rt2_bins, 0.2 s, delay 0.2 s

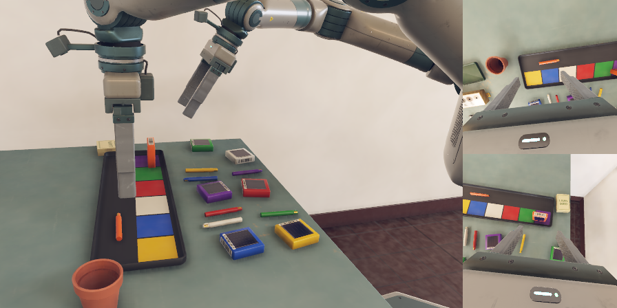R 734 193 153, 40 31 -86, 61 -79 0, 90. L 649 534 136, 0 1 -100, 62 -78 -1, 110. Camera 286 977 412, 35 -85 -39, -91 -40 6

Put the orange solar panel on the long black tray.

0 128 128 128 128 128 128 75 128 128 128 128 128 128 36
